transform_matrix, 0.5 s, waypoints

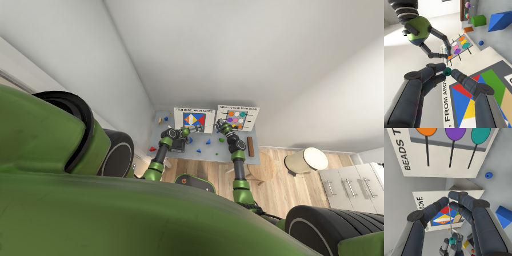R 558 -19 149, 59 50 -64, -53 -36 -77, 0, tips 0 -7 145, 12 9 147, -12 9 147. L 482 91 151, 61 -79 -6, 17 20 -96, 8, tips 0 14 145, 12 -12 147, -12 -10 147. Base. Camera 91 20 957, 42 14 -90, 32 -95 0
right matrix: 0.610 -0.532 0.588 0.558 -0.791 -0.359 0.495 -0.019 -0.052 -0.767 -0.640 0.149; gripper: 0.000; thumb: 0.000 -0.007 0.145; index: 0.012 0.009 0.147; middle: -0.012 0.009 0.147
left matrix: -0.774 0.171 0.610 0.482 -0.578 0.203 -0.790 0.091 -0.259 -0.964 -0.058 0.151; gripper: 0.008; thumb: 0.000 0.014 0.145; index: 0.012 -0.012 0.147; middle: -0.012 -0.010 0.147
base: 0.000 0.000 0.000

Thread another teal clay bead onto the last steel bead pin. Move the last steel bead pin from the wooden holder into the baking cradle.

right matrix: 0.610 -0.531 0.588 0.557 -0.791 -0.360 0.495 -0.019 -0.051 -0.767 -0.639 0.150; thumb: 0.000 -0.002 0.144; index: 0.012 0.006 0.146; middle: -0.012 0.005 0.145
left matrix: -0.778 0.174 0.603 0.493 -0.574 0.193 -0.796 0.076 -0.255 -0.966 -0.050 0.149; gripper: 0.000; thumb: 0.000 0.010 0.144; index: 0.012 -0.007 0.145; middle: -0.012 -0.008 0.146
